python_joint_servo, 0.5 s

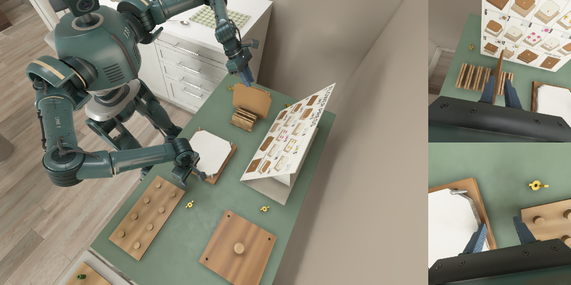R joints 95 39 -113 93 -87 70 -125, 491 -200 881, 0 0 -100, -5 -100 0, 58. L joints 103 52 -99 109 69 -69 58, 552 215 1050, 57 -4 -82, -7 -100 0, 21. Torso joints 404. Base. Camera 739 -449 1680, -25 46 -85, 89 46 -1
right.servo_j([1.650, 0.685, -1.971, 1.616, -1.523, 1.217, -2.182])
right.gripper.move(0.058)
left.servo_j([1.800, 0.912, -1.720, 1.909, 1.206, -1.203, 1.021])
left.gripper.move(0.021)
torso.move(0.404)
base.move(0.000, 0.000, 0.000)

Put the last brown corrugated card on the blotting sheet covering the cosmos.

right.servo_j([1.649, 0.685, -1.971, 1.615, -1.522, 1.217, -2.182])
left.servo_j([1.765, 0.882, -1.734, 1.865, 1.167, -1.186, 1.025])
